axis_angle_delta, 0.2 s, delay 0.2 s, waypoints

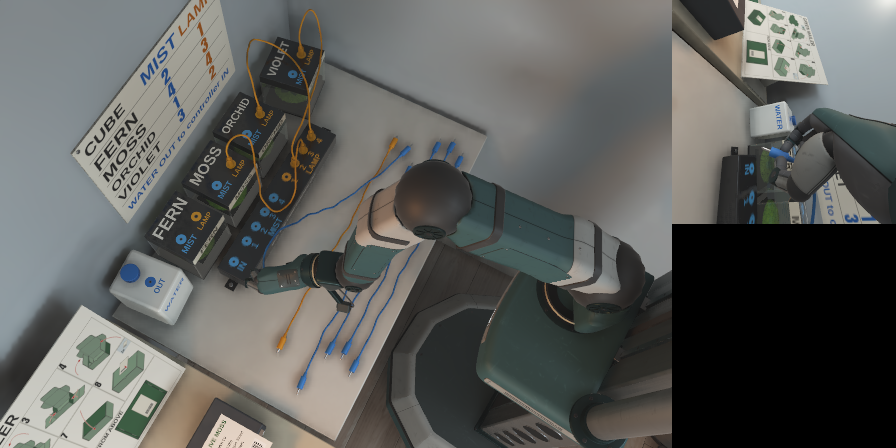R 571 234 135, 59 -13 -80, 54 80 27, 1, tips 18 34 107, 19 55 108, 7 45 63. Base. Camera 253 469 1361, 19 -31 -93, -83 -56 2

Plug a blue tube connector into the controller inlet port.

position: 7.8 -0.8 -2.0; rotation: -0.77 -0.52 0.37 30.7; gripper: 0.0; thumb: 0.1 1.4 -0.8; index: 0.2 -1.4 -0.9; middle: 0.0 0.0 0.0
base: 0.0 0.0 0.0
